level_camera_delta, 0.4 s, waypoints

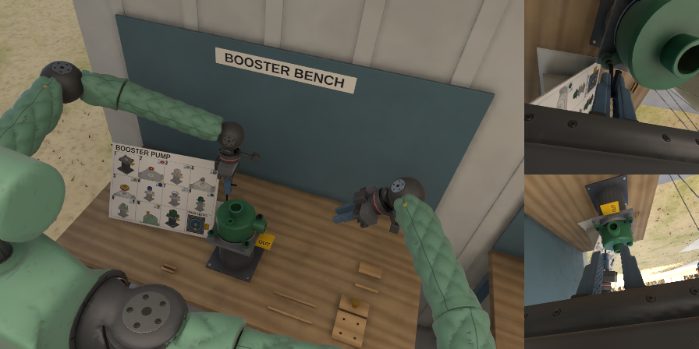R 252 875 740, -66 71 25, -35 0 -94, 24. L -77 996 941, -5 98 -19, -21 -19 -96, 6. Base. Camera 1997, 3 70 71, 100 -4 0

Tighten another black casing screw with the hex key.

R499500500500500500500 L501502505500500501495 B500500500
